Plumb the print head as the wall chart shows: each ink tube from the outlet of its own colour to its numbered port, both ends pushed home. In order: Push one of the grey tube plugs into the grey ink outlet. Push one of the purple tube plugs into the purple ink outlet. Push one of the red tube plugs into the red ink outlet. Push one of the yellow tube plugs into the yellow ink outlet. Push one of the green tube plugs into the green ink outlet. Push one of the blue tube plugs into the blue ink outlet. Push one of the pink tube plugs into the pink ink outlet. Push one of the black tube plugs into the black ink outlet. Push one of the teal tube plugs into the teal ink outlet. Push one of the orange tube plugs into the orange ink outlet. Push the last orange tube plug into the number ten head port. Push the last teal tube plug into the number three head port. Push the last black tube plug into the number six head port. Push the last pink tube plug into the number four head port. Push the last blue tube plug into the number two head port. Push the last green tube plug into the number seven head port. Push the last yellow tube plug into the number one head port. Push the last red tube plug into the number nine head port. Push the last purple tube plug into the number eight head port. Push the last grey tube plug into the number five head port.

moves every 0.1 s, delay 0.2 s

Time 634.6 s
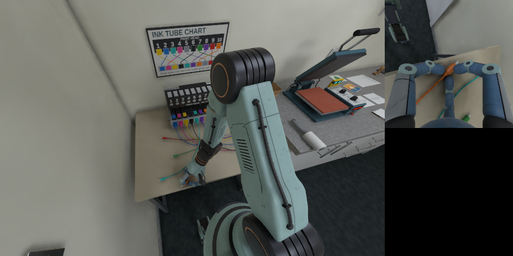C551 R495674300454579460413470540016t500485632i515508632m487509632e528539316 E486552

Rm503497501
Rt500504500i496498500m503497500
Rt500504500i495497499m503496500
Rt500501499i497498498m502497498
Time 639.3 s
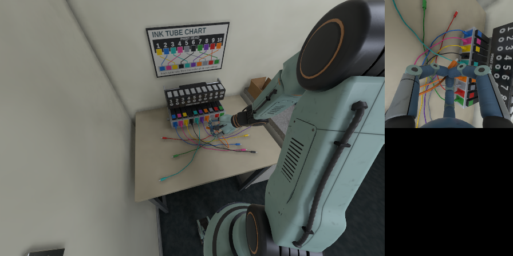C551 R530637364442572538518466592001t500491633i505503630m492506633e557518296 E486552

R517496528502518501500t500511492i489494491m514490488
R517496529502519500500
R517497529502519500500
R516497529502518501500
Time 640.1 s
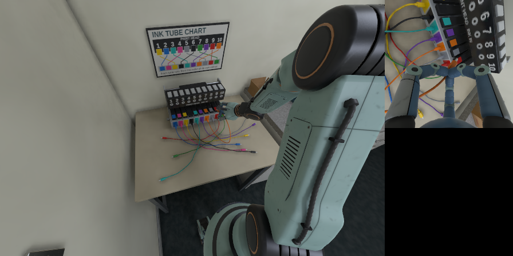C551 R545634389467569564563465570001t500491633i505503630m492506633e556521300 E486552

R514500532502514499500
R510500531501510499500
R506501527501506500500
R502502520
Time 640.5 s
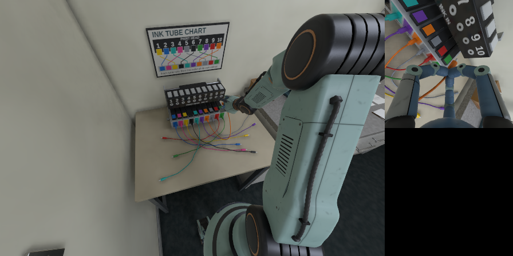C551 R552634402483568572577463553001t500491633i505503630m492506633e555524305 E486552

R500502513i490494492m513490488
Rt500508495i493496495m510492492
R500500502
hold
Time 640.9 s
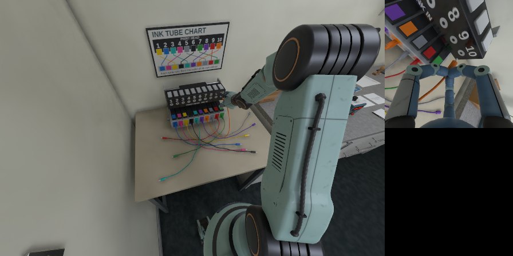C551 R553634410486567572579463550001t500491633i505503630m492506633e555527309 E486552

Rm511492491
R500500500500501500500
hold
hold
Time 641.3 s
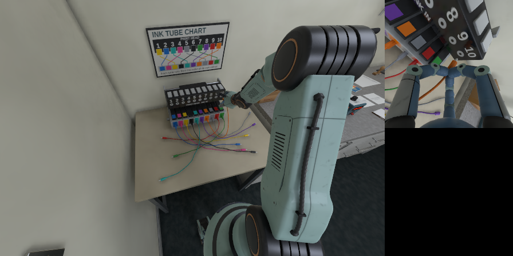C551 R553634411486567573579463549001t500491633i505503631m492506633e555527309 E486552

R499499501501500500500
R497499503
R497500505
R497500507
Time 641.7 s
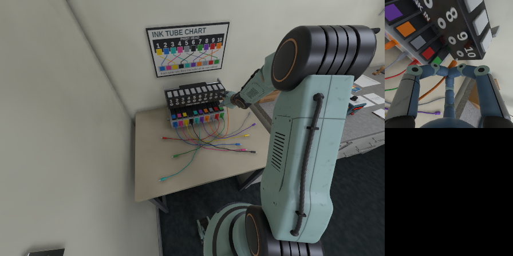C551 R553634411486567573579463549001t500491633i505503631m492506633e555528309 E486552

R498500507
R498500507
R498500507
R498500507
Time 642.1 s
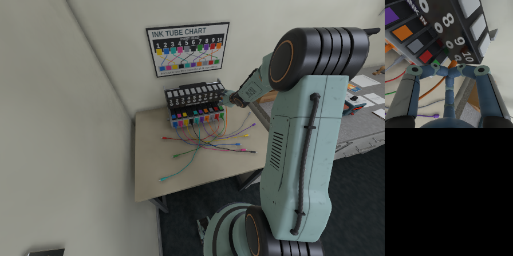C551 R552634414486567573579463549001t500491633i505503631m492506633e554529311 E486552

R498500509t500509494i492495494
R497500511501500500500t500510493i491494493m513491489
R497500511t500511492i490494492m514490488
R497500512i489493491m515490487
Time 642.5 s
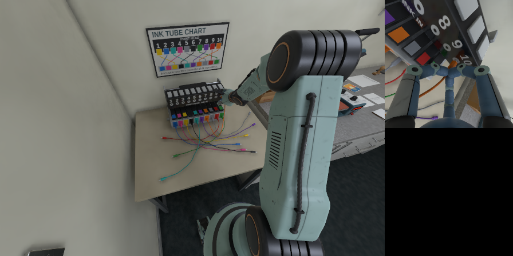C551 R551634417487567573579463549001t500491633i505503630m492506633e554530312 E486552

hold
Rt500512492
R498499504
R500499500
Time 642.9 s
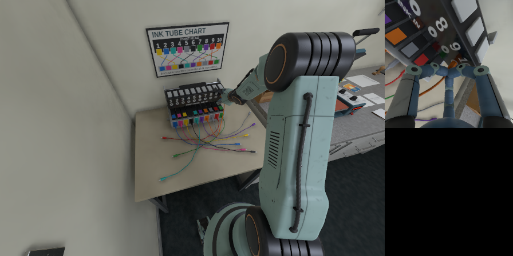C551 R550634418487567573579463549001t500490633i504503630m491506633e554531313 E486552

R500500498
R500500497
R501500497t500510493i491494493m513491489
Ri492495494m512492490
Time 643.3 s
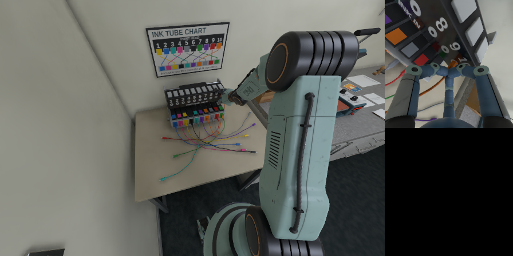C551 R551634417486566574579463548001t500491633i505503631m492506634e554530312 E486552

Ri491494492m513491488
Rt500512492i489493491m515490487
Rt500512491i488493490m515489486
hold
Rt500512491m516489486
hold
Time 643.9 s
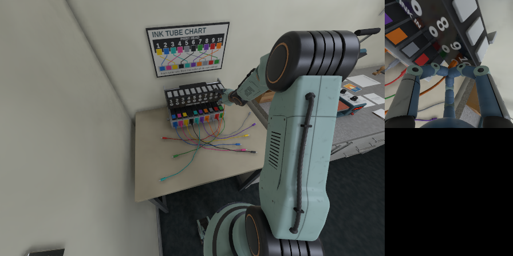C551 R551634416486566574579463548000t500492634i505503631m492506634e554530312 E486552

Rm515489486
Rt500508493i493495493m511492489
Rt500500497i501500498m502497495
Rt500494499i507504501m496500498
Rt500494500i508504502m494501499
Rt500494500i506504502m494502500
Rt500498500m497501501
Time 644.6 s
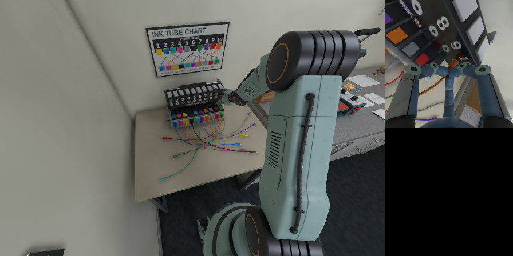C551 R551634416487566574579463548008t500487632i510506632m490506632e554530312 E486552

hold
hold
hold
R500493496t500498500i502501500m499501500
R500485491t500494500i505503500m495503500
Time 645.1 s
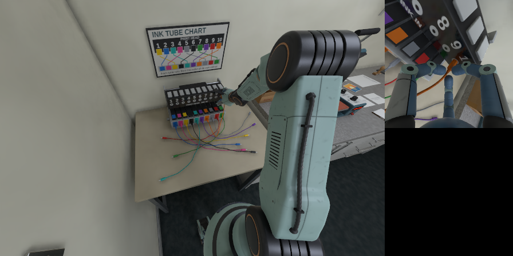C551 R551634416486566574579463548014t500485632i512508632m487507633e554530312 E486552

R497481483500499500500
R491483475499497500500t500495500i505502500m495503500
R482489468499493500500
R475496463499488500500i502501500
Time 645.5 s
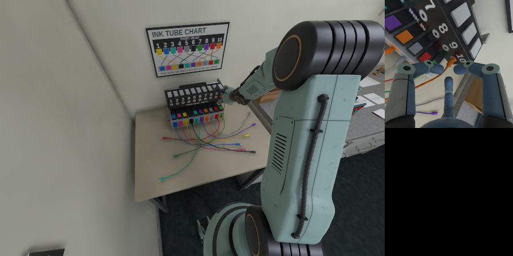C551 R548626407484567573577463551026t500479632i518510632m482510633e553523304 E486552

R473500463498485500500
R473503465497483499500
R473506465497481499500
R473507466498481500500
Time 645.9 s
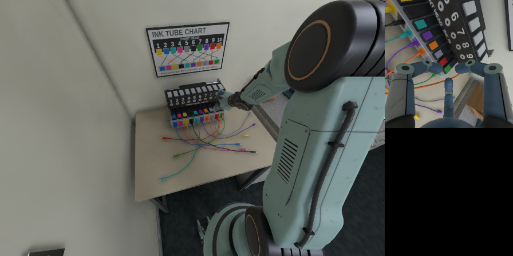C551 R538626393471568567566463566028t500478632i519511632m481511633e552518295 E486552

R473507467498482500500
R473508467498482499500
R473509467498481499500
R473509467498481499500
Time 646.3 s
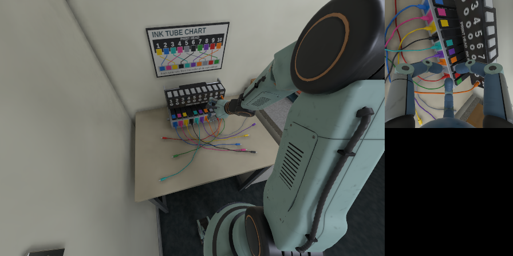C551 R526629378455570556545464582028t500478632i519511632m481511633e551516292 E486552

R473510467498481499500
R474511467498481499500
R474512467498482499500
R474513467499482499500
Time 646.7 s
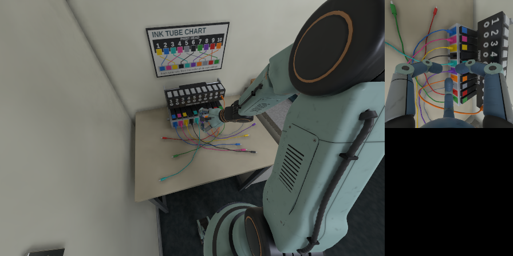C551 R514633363443572540520465592028t500478632i519511632m481511633e549516291 E486552

R474513468499482499500
R474514468499481498500
R474514468499481498500
R475515468499482499500
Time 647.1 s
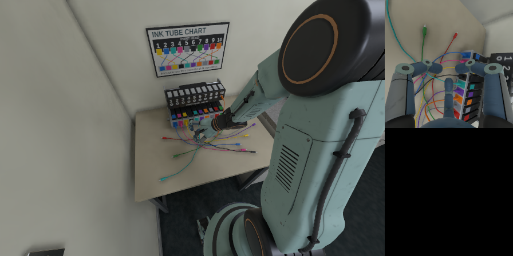C551 R502639348437574523493466594028t500478632i519511632m481511633e546517293 E486552

R475516468499482499500
R476516469499482498500
R475517469499482498500
R475518469499482498500
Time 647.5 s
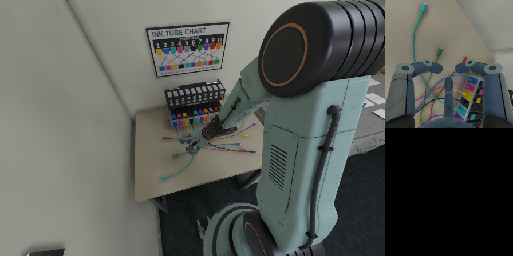C551 R490647331435576502464467588028t500478632i519511632m481511633e540520297 E486552

R475519469500482499500
R476519470500482499500
R477520471500484499500
R479521473500486499500
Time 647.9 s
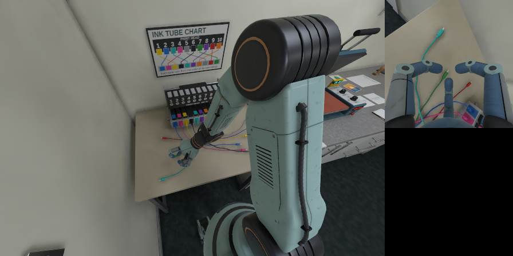C551 R479655318439578485441469575028t500478632i519511632m481511633e531524301 E486552

R482520478500490499500
R485519483500494499500
R489516488500497500500
R494512493
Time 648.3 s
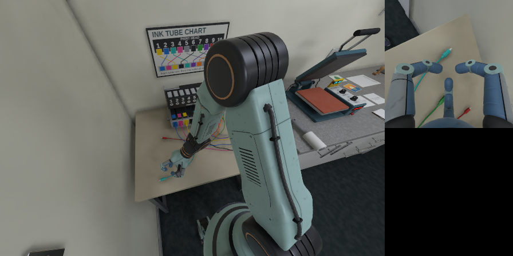C551 R472663309443579478432470567028t500478632i519511632m481511633e521531305 E486552

R498507497500499500500
hold
R499500500
hold
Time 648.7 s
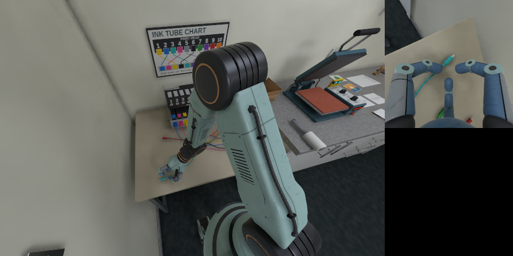C551 R471666307443579477431469565028t500478632i519511632m481511633e519533306 E486552

hold
hold
R496504497t500502499i498499499m502499498
R491508494t500504498i495497497m505497497
R491511494t500501500i499499500m502499500
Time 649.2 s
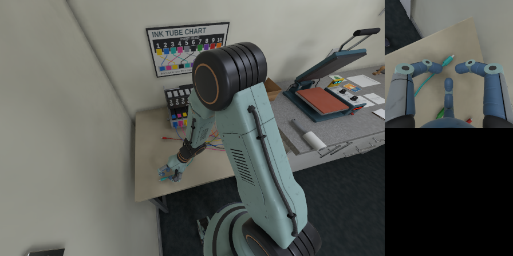C551 R470667307443579477431469565028t500478632i519511632m481511633e518534306 E486552

R494512496t500502500i497498499m503498499
R497512499t500499502i502501502m498501502
R499510500t500499501
R500507500
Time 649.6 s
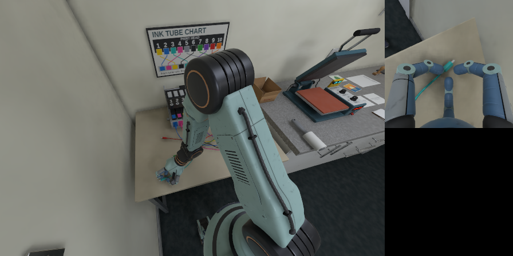C551 R467672305443579476431470565021t500481632i516509631m484509631e513538308 E486552

R500505500
hold
hold
Rt500504501i496498500m503497500
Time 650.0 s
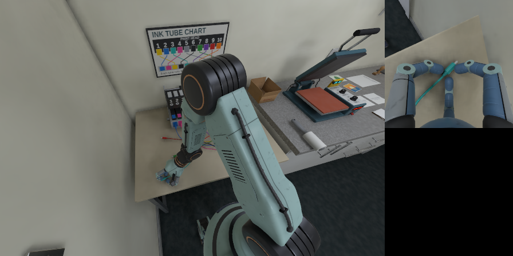C551 R467674305443579477431470566023t500481632i518510633m484511632e512540309 E486552

hold
Rt500504501i496497500
R499503500t500504501i496497500m503497501
Rt500504501i496497500m503497501
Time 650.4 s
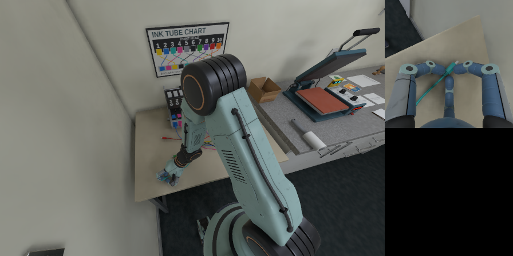C551 R467674305444579477431470565016t500485632i514508633m487509632e512540309 E486552

Rt500504500i495498500m503497500
Rt500505500i495498500m503496500
Rt500502500i499500500m501498500
Rt500503497i495497496m504496496
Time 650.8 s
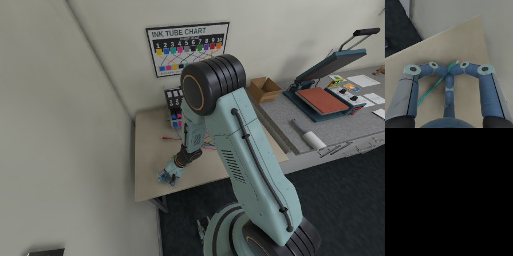C551 R467674305443579477431470565008t500489633i511506633m490508633e512540309 E486552

hold
Rm504496496
Ri497498498
Ri498499500m503497498
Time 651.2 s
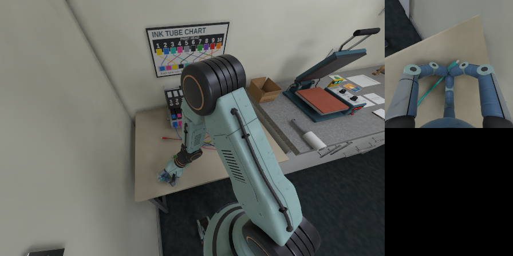C551 R467674305443579477431469565005t500489632i509505631m491507632e512540309 E486552

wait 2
R500498500
R500495500
R500492500t500503498m504496497
R500489500t500504498i498499499m505495496
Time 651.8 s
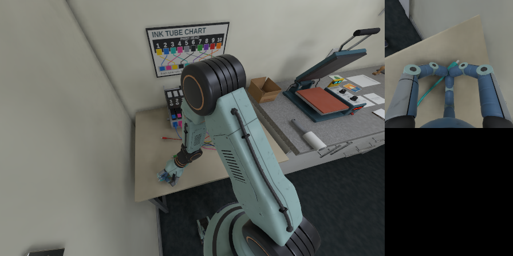C551 R467673305443579477431469565005t500489632i508505631m491507632e513539309 E486552

R500486500t500505498i497498499
R499483500i495497496m506495495
R499483500t500506497i494497496m507495495
R500485500m507494495
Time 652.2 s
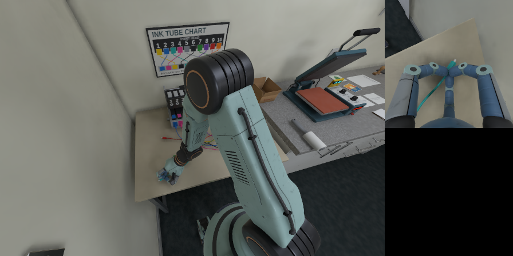C551 R467667305443579477431469565002t500490632i507503630m492506632e516534305 E486552

R500491500t500506496i494497496m508494494
Rt500507496i493496496m509493493
R500500500
Rt500507495
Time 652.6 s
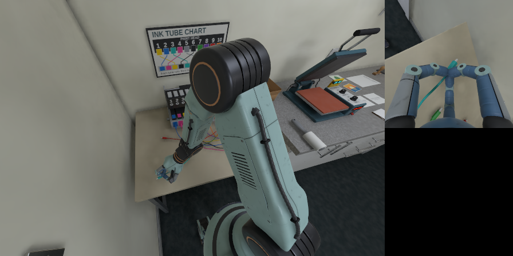C551 R467663305443579477431469565001t500491632i506503630m492506632e517531302 E486552

R500499500t500508495i493496495m510493492
R501494501500503500500
R501489503500507501500
R502486506500511501500
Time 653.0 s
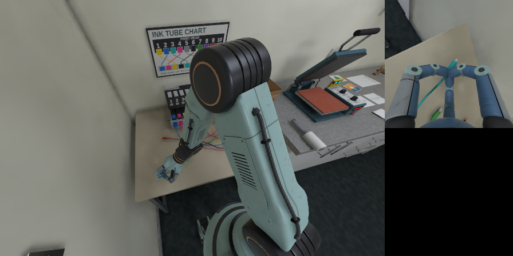C551 R467662305443579478432469567001t500491633i505503630m492507633e518530301 E486552

R503485510500514501500
R503485513500516502500
R504487514499517502500
R504488515500518502500
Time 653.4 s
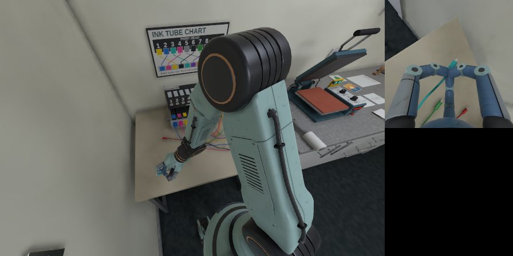C551 R468656309438578488445468577001t500491633i505503630m492507633e523525297 E486552

R505488516500519502500
R505489518500519502500
R506489520501519502500
R507489522501519502500
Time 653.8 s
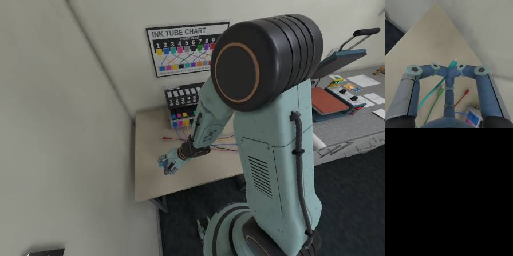C551 R470650317435576507472468590001t500491633i505503630m492507633e526521293 E486552

R508489524501519502500t500508494i492495494m511492491
R508489526501519502500m510492492
R508489528501519501500m511492491
R509489530501519501500t500510493i491494493m512491490
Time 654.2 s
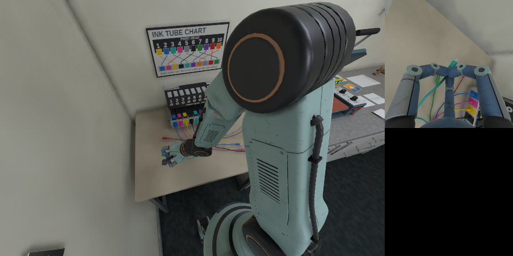C551 R473645328437573526500466594001t500491633i505503630m492507633e529518289 E486552

R510489531501519501500t500511492i489494491m513490488
R511489534502519502500i489493491m514490488
R511489535502519502500
R511490537502519501500
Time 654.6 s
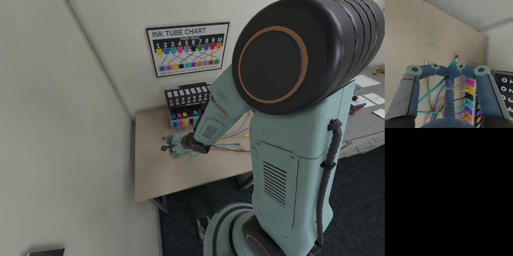C551 R478641343446571544528466590001t500491633i505503630m492507633e531517287 E486552

R512490539502519500500
R513491541502519500500
R513492542502519501500
R514494543502519501500
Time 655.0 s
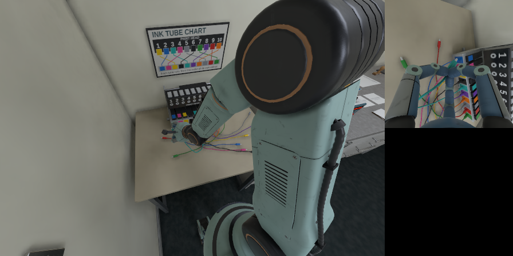C551 R484636360460570559552464577001t500491633i505503631m492506633e531517288 E486552

R514495545502519500500
R512496545503518500500
R510497543503516500500
R507499539502512500500
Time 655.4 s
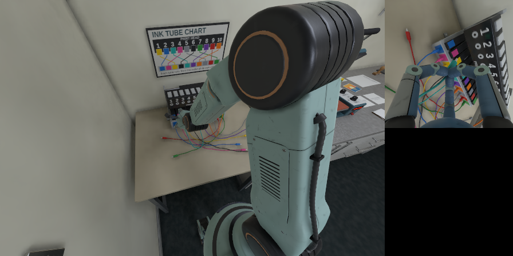C551 R489634377475568569570464562001t500491633i505503631m492506633e529520294 E486552

R503501532501507500500
R500503524
R499503516501501499500t500510493i490494492m512491489
R499502508t500508494i492495494m510492491
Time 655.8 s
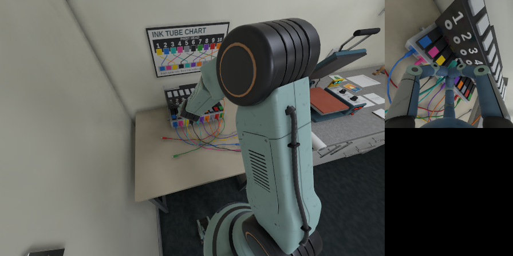C551 R492634393485567573579463550001t500491633i505503631m492506633e527525301 E486552

R499500503
hold
hold
hold
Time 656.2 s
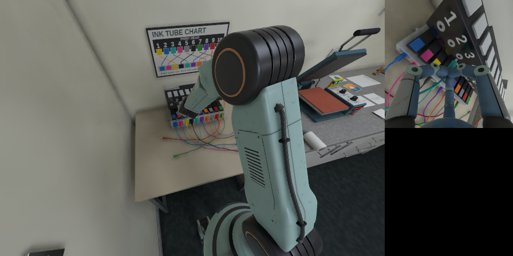C551 R492634396486566573579462549001t500491633i505503631m492506633e527527302 E486552

R500501502
R500501503501501501500
R500500503
R500500503
R499500505
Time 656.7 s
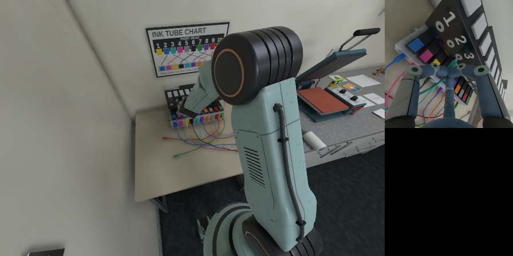C551 R492635397486566574579463548001t500491633i505503631m492506633e526527303 E486552

R498500506
R498500507
R498500508t500509494m511492491
R498500509t500510493i491494492m512491489
